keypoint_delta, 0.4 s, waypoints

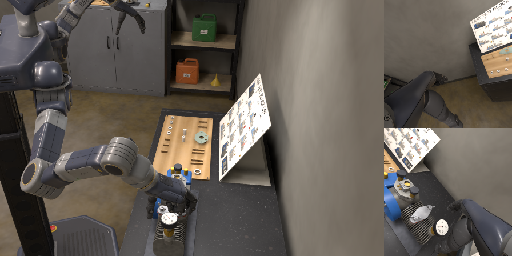R -29 687 658, 1 100 0, 97 -1 26, 85, tips 15 -3 125, 24 97 125, 6 96 125, -10 40 66, -22 39 59. L -258 528 1592, 0 100 0, -95 0 -32, 96, tips 15 12 123, 21 -106 124, 4 -106 125, -13 -107 122, -28 -104 102. Base. Camera 887, 2 55 84, 100 -4 0

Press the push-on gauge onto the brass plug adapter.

R440434504493501508507500492t500497500i500502500m500502500r500500500l500500500 L499500500
